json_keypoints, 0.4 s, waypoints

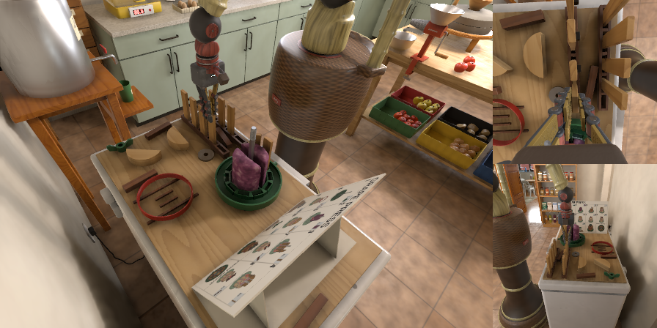R 497 39 151, -1 0 -100, -97 -22 1, 11. Base. Camera 746 709 674, -35 -58 -73, -88 46 6
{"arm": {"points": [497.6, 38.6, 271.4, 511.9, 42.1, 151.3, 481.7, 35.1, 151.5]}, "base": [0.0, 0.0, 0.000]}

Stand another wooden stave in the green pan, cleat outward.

{"arm": {"points": [493.7, 58.2, 308.2, 502.5, 62.0, 188.2, 483.9, 54.1, 188.3]}, "base": [-0.1, 0.0, 0.000]}
